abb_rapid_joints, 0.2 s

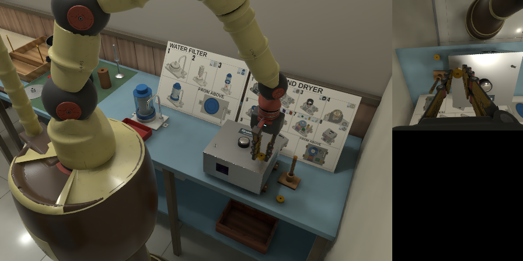R joints 35 20 40 90 1 29 -47, 471 -311 171, 1 0 -100, -20 98 0, 26. Torso joints 426. Base. Camera -236 -666 969, 55 50 -67, 66 -75 -2
MoveAbsJ [35.4,20.4,40.3,89.8,0.5,28.9,-47.4], vmax, fine, tool0;
g_MoveTo 26.0;
Set_torso [426.0];
Set_base [0.0,0.0,0.0];

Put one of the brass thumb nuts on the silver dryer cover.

MoveAbsJ [35.4,21.0,40.5,89.5,0.5,28.4,-47.4], vmax, fine, tool0;
g_MoveTo 16.4;
Set_base [-0.1,0.2,0.0];
